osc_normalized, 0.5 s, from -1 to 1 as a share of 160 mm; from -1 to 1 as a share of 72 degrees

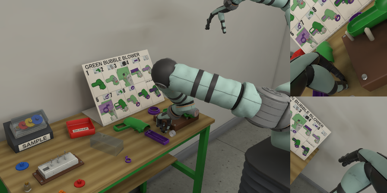R 552 -70 430, 0 0 -100, 100 0 0, 81, tips 13 -10 103, 18 89 104, 3 90 105. L 527 228 13, 2 -5 -100, -93 -37 0, 0, tips 12 -31 105, 14 -48 106, 5 -36 59. Base. Camera -264 932 674, 72 -54 -43, -59 -81 2

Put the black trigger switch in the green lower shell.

[0.002, 0.001, -0.001, 0.000, 0.000, 0.000, -1.00, 0.000, 0.000, 0.000, 0.000, 0.000, 0.000, 0.000, 0.000, 0.000, 0.000, -0.001, 0.120, 0.000, 0.000, 0.000, 1.00, 0.000, 0.000, 0.000, 0.000, 0.000, 0.000, 0.000, 0.000, -0.009, 0.000, 0.000, 0.000]
